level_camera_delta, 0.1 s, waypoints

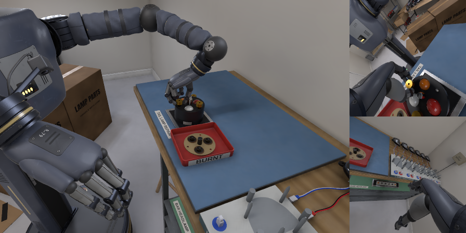R -132 289 195, 0 100 0, 98 0 -18, 96, tips 15 -12 123, 21 106 124, 4 106 125, -13 107 122, -28 104 102. L 21 392 633, 0 100 0, 100 0 -4, 22, tips 14 -28 124, 24 -65 126, 6 -65 125, -10 -43 56, -22 -41 51. Base. Camera 497, 1 59 81, 100 -1 0

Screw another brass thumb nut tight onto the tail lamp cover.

R500500501 L500499501500403501505t500503500i500498500m500498500r500502504l500501504 B500500500
